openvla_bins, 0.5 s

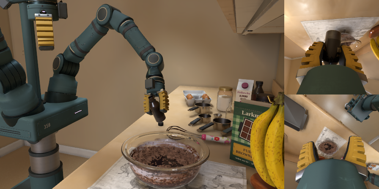R -242 -122 603, 0 97 22, -37 -21 91, 72. L 53 57 881, 1 94 -35, 86 -19 -48, 36. Camera 408, 0 -97 -22

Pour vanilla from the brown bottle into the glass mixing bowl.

128 128 128 128 59 112 189 159 134 54 148 111 65 78
